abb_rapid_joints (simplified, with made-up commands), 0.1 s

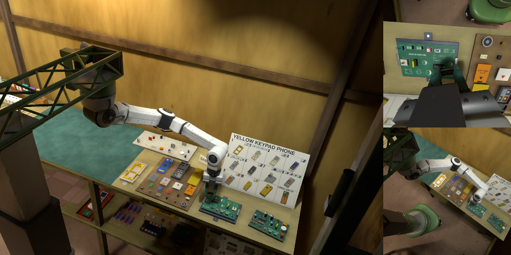R joints 16 63 94 75 -72 -77 70, 550 -455 936, -13 -4 -99, -29 96 0, 31. Torso joints 592. Base. Camera -507 -770 2084, 76 32 -57, 43 -90 7
MoveAbsJ [16.3,63.5,94.4,75.4,-72.3,-77.1,69.6], v10, fine, tool0;
g_MoveTo 31.0;
Set_torso [591.5];
Set_base [0.0,0.0,0.0];

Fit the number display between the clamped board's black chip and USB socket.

MoveAbsJ [22.0,62.6,93.8,69.2,-72.6,-75.6,79.6], v300, fine, tool0;
g_MoveTo 26.1;
Set_base [0.0,0.1,0.0];
